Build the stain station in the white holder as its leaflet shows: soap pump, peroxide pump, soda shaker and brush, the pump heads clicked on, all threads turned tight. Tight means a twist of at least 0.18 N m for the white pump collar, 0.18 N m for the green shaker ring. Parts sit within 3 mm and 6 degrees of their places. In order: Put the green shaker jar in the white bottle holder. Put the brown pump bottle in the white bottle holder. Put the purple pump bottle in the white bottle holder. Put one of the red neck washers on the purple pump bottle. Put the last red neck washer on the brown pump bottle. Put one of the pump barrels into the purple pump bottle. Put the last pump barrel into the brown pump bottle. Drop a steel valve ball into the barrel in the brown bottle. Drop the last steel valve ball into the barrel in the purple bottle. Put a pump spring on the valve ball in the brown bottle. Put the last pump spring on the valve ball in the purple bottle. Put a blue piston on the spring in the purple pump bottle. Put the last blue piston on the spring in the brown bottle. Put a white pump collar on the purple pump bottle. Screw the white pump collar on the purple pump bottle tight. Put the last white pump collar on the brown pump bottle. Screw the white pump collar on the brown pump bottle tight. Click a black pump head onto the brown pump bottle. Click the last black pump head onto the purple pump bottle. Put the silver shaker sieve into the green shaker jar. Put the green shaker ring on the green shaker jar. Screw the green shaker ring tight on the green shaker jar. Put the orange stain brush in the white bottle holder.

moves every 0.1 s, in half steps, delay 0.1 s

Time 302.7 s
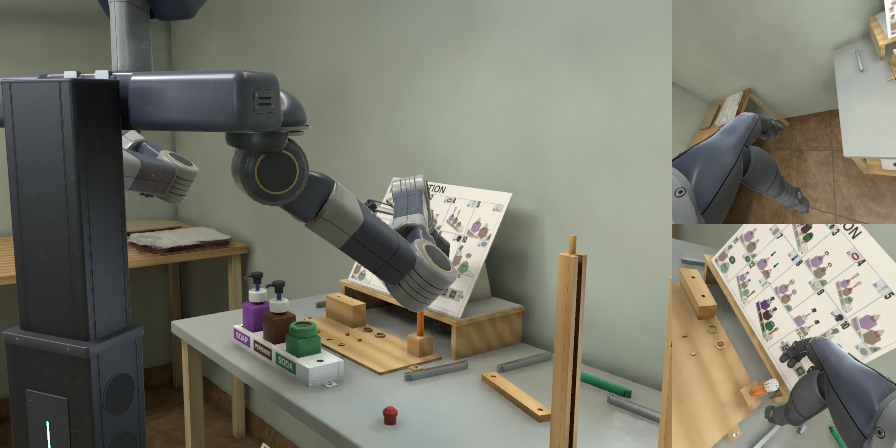C509 R547596640500600500544500590067t515506625i524588626m506588626r490540566l479539560e535569541 L375557703500600500457500410096t515512623i521394624m504394625r487393622l472396602e413539638

R497498496500498500500
hold
R500506498t500506500i500495500m500493500
R498522498t500511500i500490500m500488500
R496538499t500511500i500490500m500488500e491512495
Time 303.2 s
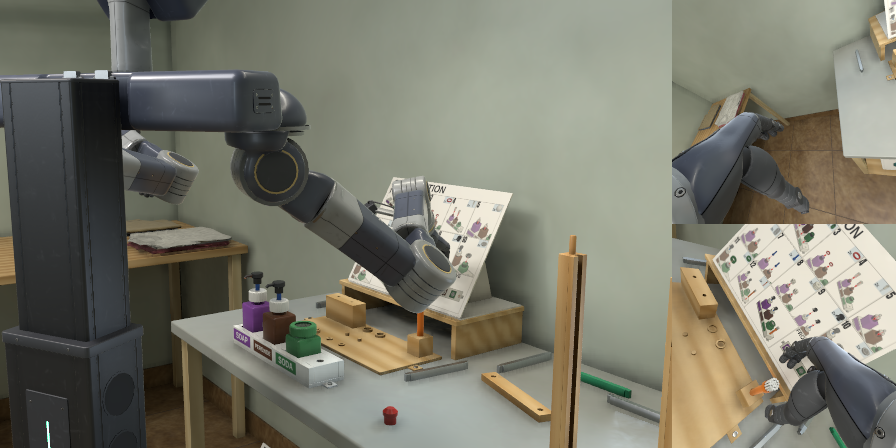C509 R547599639500600500543500590057t515511625i524583626m506582626r490540566l479539560e534570540 L375557703500600500457500410096t515512623i521394624m504394625r487393622l472396602e413539638

R498548498t500510500i500489500e489514493
R498548498t500504500i500494500m500494500e487516494
R498540498t500503500i500495500e488514498
R500528498t500503500e492510499
Rt501505499i499496499m500497499l500500499
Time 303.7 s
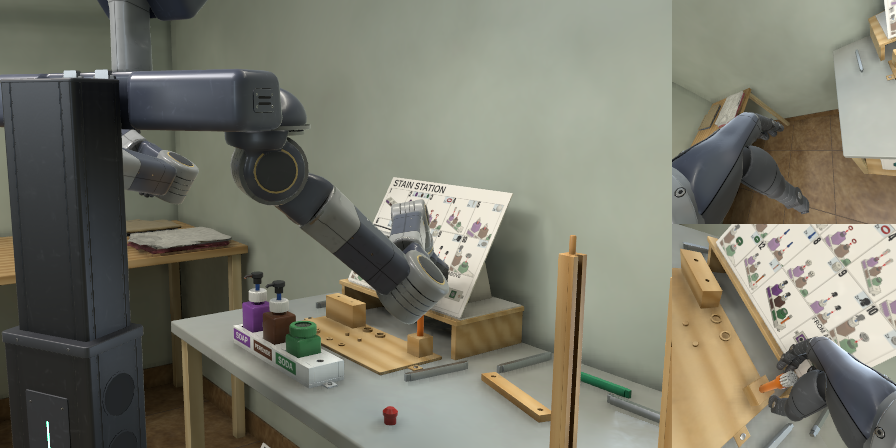C509 R547609640500600500543500590038t515520625i524573626m506572626r490540566l479539560e531573538 L375557703500600500457500410096t515512623i521394624m504394625r487393622l472396602e413539638

Rt500502500i500499500m500500499l500501500
R498498498
Ri500501500m500501500
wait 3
R498498498
hold
hold
Rt500504500i500498500m500498500
R499502496t500506500i500495500m500496500
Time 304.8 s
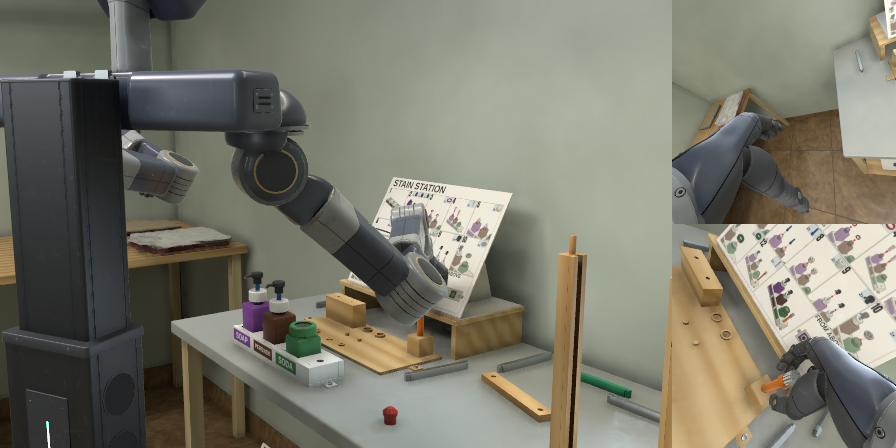C509 R546610640500600500543500590034t515522625i524571625m506571625r490540566l479540560e531574538 L375557703500600500457500410096t515512623i521394624m504394625r487393622l472396602e413539638

Rt500506500m500496500
Rt500506500i500495500m500496500
Rt500505500i500495500m500495500
Rt500505500i500495500
Rt500505500i500495500m500495500
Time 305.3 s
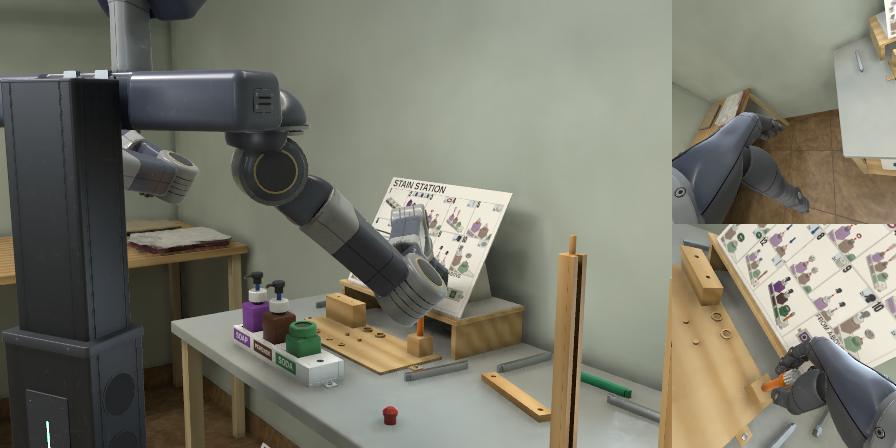C509 R546611639500600500543500590018t515531625i524564625m506565625r490540566l479540560e531574538 L375557703500600500457500410096t515512623i521394624m504394625r487393622l472396602e413539638

Rt500505500i500495500m500495500
Rt500505500i500495500m500495500
Rt500505500i500495500m500495500
Rt500501500m501500500
R498496498t500506498i499498499m500498499
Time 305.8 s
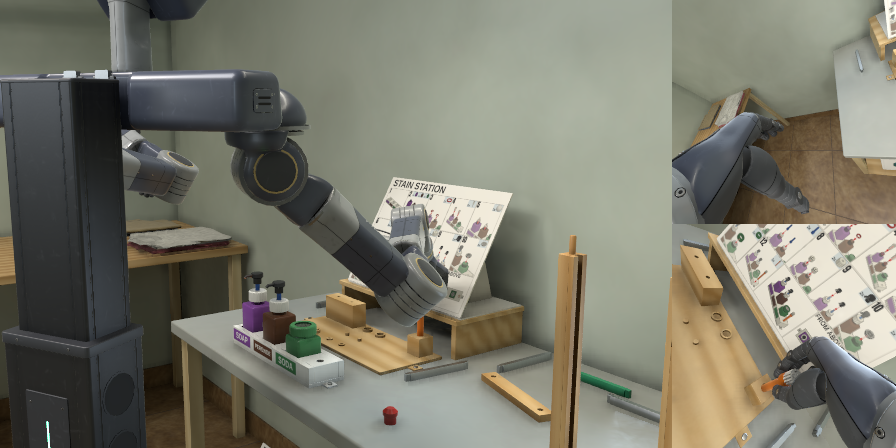C509 R547611639500600500543500590008t515535625i524557626m506559626r490540566l479540560e531574538 L375557703500600500457500410096t515512623i521394624m504394625r487393622l472396602e413539638

R498478498t501510496i499497498m500496498r500500498l500500498
R500456498t501514495i499495498m499494497r500500497
R500442498t501512496l501500497
R491436495i499494498r500500497
R465446477504500497500r500500497l501501498e507494489
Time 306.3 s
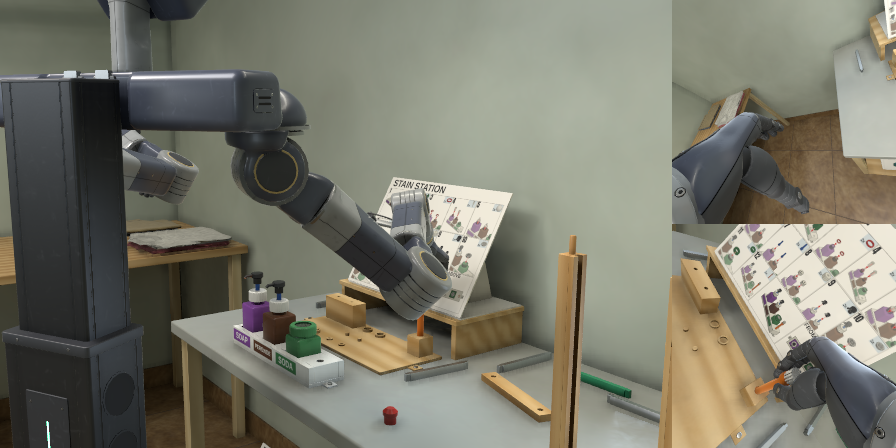C509 R546600639500600500543500590005t515538624i524557625m506559625r490540563l479540557e533571539 L375557703500600500457500410096t515512623i521394624m504394625r487393622l472396602e413539638

R438464456506500497500l500500498e494516469
R422484444508500497500m500494498r500500497l500500498e478534459
R415494441508500497500e466542458
R415500441506500497500r500501497l500501498e458544457
R415504441506500497500e452542458
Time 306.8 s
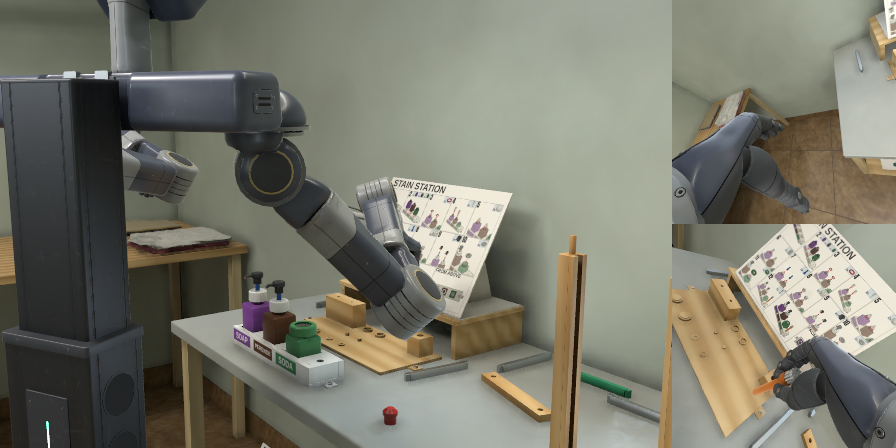C509 R528595627503600507543493590005t515538624i524557625m506559625r491540559l479540554e529577530 L375557703500600500457500410096t515512623i521394624m504394625r487393622l472396602e413539638

R413506441507500495500e446542459
R413504441507500495500r499501498l500501498e440542460
R415504441506500497500e436536458
R415504441506500497500e443526453
R418506444508500497500r500502499e481502452
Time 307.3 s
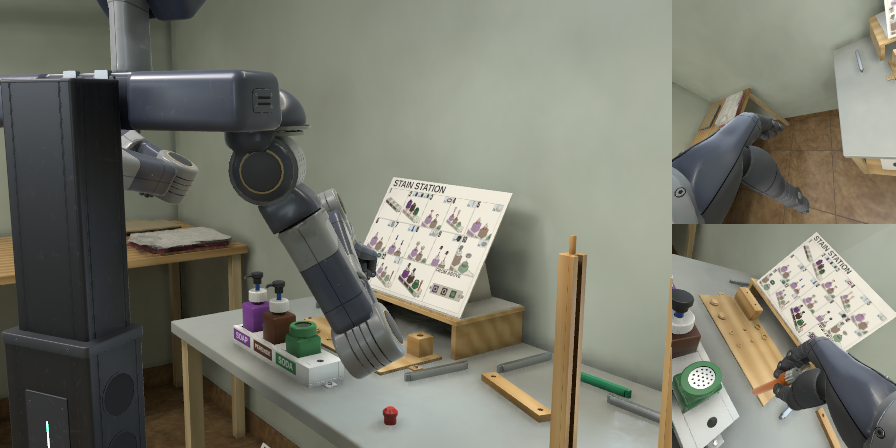C509 R503596610507599514543484589005t515537624i524557625m506559625r490541556l478542551e510590515 L375557703500600500457500410096t515512623i521394624m504394625r487393622l472396602e413539638

R424512448506500497500e523480461
R444522459504500497500
R464528473
R482520486
hold
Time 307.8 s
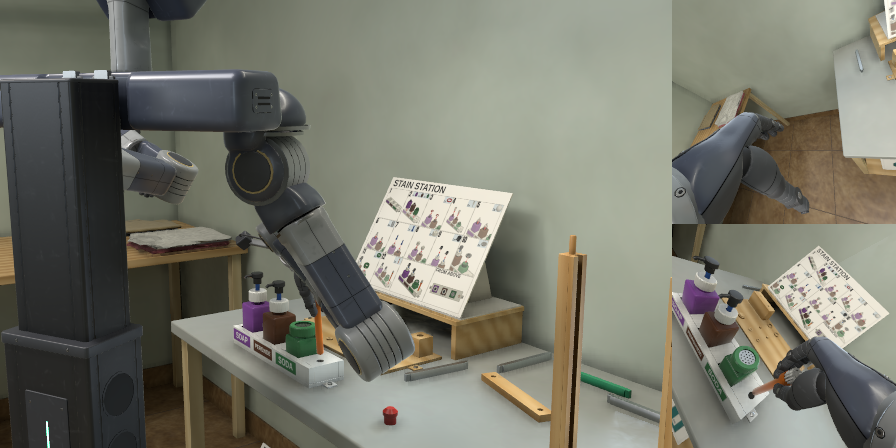C509 R491600601509598518543480588005t515537624i524557625m506559625r490543556l478542551e516585507 L375557703500600500457500410096t515512623i521394624m504394625r487393622l472396602e413539638

hold
hold
R497502496503500496500
R497504494505500493500
R499506494503500496500
R499508496
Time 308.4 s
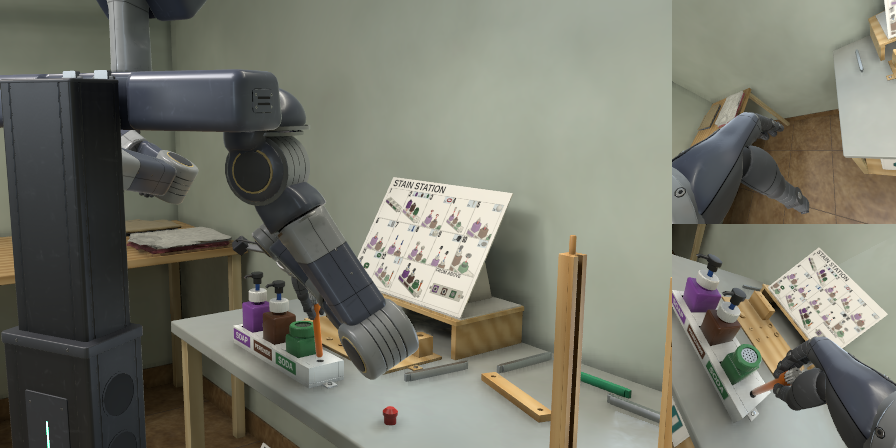C509 R490601601512597520542477588005t515538624i524557625m506559625r490543556l478542551e517584507 L375557703500600500457500410096t515512623i521394624m504394625r487393622l472396602e413539638

R500510498
R500508498
R497504496
R497502496
R502502502494500503500
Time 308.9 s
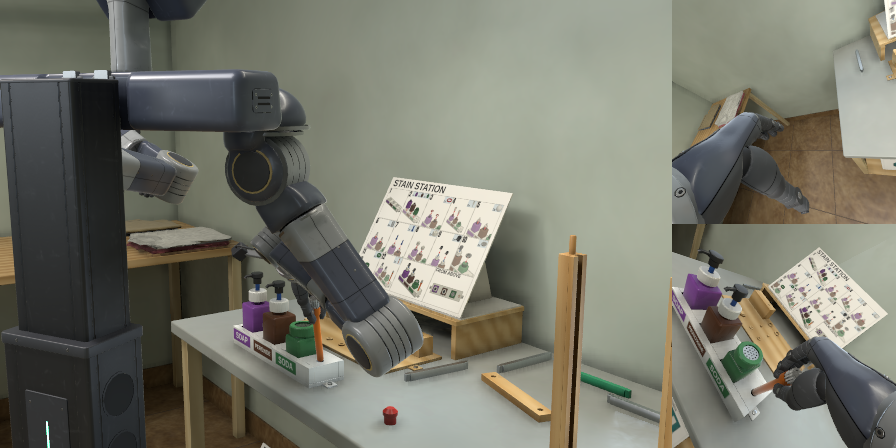C509 R490603600512597520542476587005t515538624i524557625m506559625r490543556l478542551e518583506 L375557703500600500457500410096t515512623i521394624m504394625r487393622l472396602e413539638

R505504509489500506500
R508506517483500508500
R509512519481500509500
R506520515483500508500
R506526511489500506500t502510497m500494497
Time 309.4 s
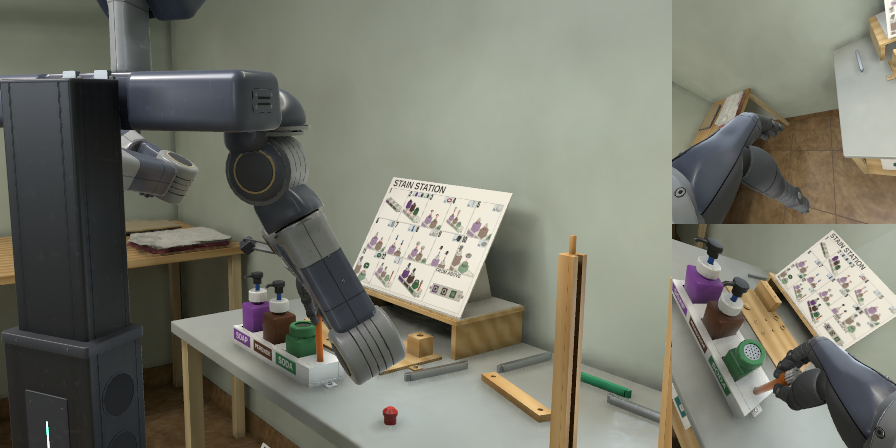C509 R492605604507599509543489589005t515538624i524557625m506559625r490543556l478542551e511589512 L375557703500600500457500410096t515512623i521394624m504394625r487393622l472396602e413539638

R505524505494500503500
R500520500
R499512496
hold
hold
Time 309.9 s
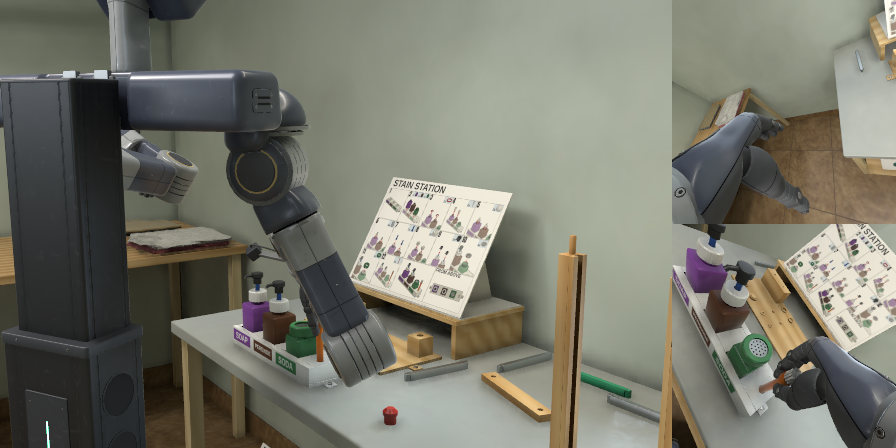C509 R492611605504600503544496590005t516537624i524557625m507559625r490543556l478542551e510590513 L375557703500600500457500410096t515512623i521394624m504394625r487393622l472396602e413539638

hold
R500498498500498500500t500505499i499497499m500497499
Rt499500500i500499500m500499500
Rt500499500i500502500m500502500
R500496498500502500500t500498500i500503500m500503500
R500478498t500497500i500504500m500504500e481512511
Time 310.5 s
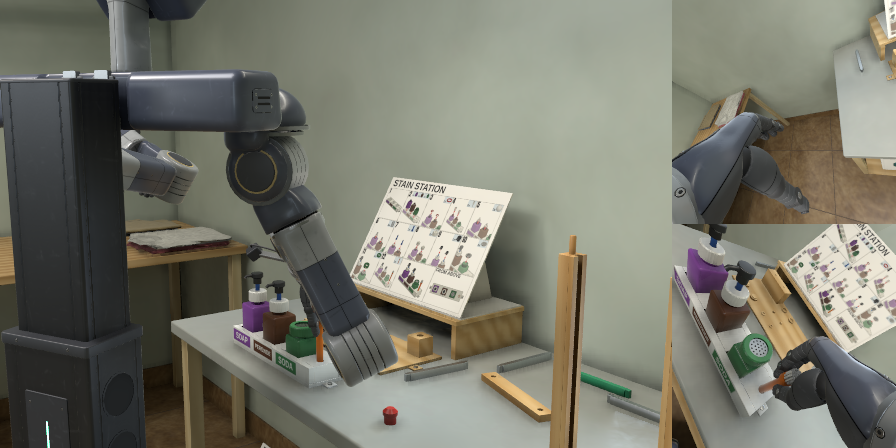C509 R492611605504600503543496590009t515535625i524558625m507560625r490543556l478542551e510590513 L375557703500600500457500410096t515512623i521394624m504394625r487393622l472396602e413539638

R500456498t500491500i500508500m500508500r500499502l500499501
R500434498t500488500i500511500m500511500r500496503l500500503
R500418498r500499505l500498505e482514563
R499410496m500503500r500499504l500499503e532490585
R501404496r500502505l501497504e568466602
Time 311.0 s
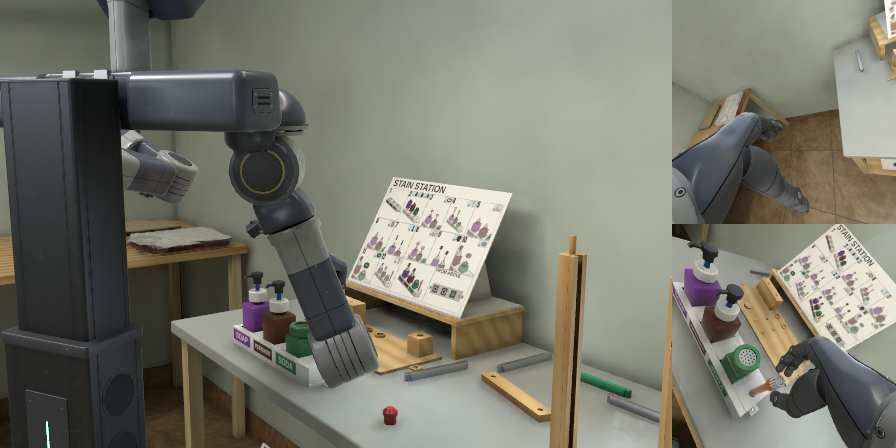C509 R492595605504600502543496590032t515524625i524570625m507572625r490541560l478540555e507592526 L375557703500600500457500410096t515512623i521394624m504394625r487393622l472396602e413539638

R500412500r500499505l501499503e566456600
R498430500l501499503e559450581
R498456498r500499503e543460547
R499482496l500500501e521480517
hold
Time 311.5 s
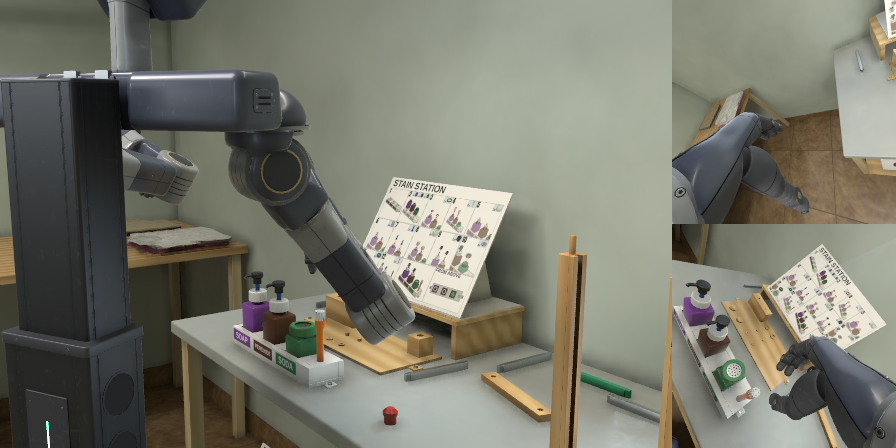C509 R492577605504600503544496590033t515522625i524571625m507571625r490540566l479539559e520582544 L375557703500600500457500410096t515512623i521394624m504394625r487393622l472396602e413539638

hold
hold
hold
hold
R502502500
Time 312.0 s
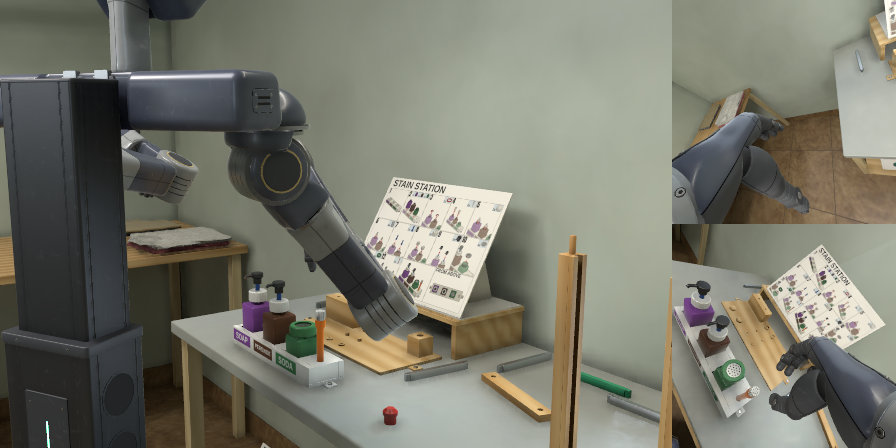C509 R492577605504600503544496590033t515522625i524571625m507571625r490540566l478539559e520582544 L375557703500600500457500410096t515512623i521394624m504394625r487393622l472396602e413539638

hold
R500500498
hold
hold
hold
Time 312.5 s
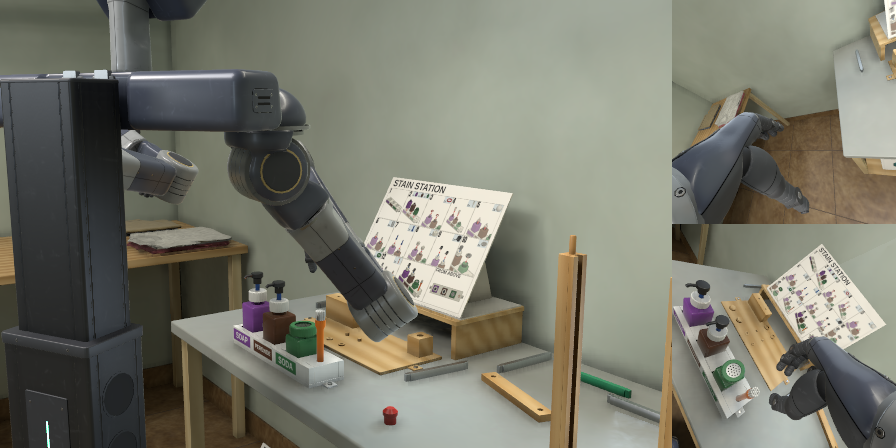C509 R493578605504600503544496590033t515522625i524571625m507571625r490540566l478539559e520583543 L375557703500600500457500410096t515512623i521394624m504394625r487393622l472396602e413539638

hold
hold
hold
hold
hold
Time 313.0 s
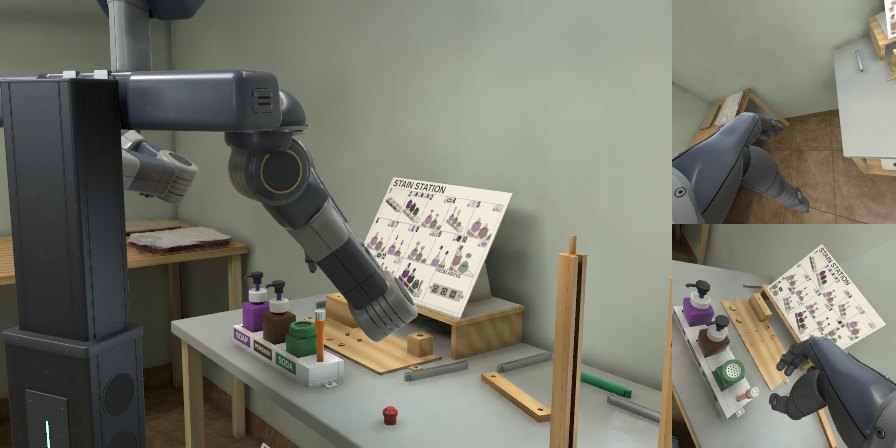C509 R493578605504600503544496590033t515522625i524571625m507571625r490540566l478539559e520583543 L375557703500600500457500410096t515512623i521394624m504394625r487393622l472396602e413539638

hold
hold
hold
hold
hold
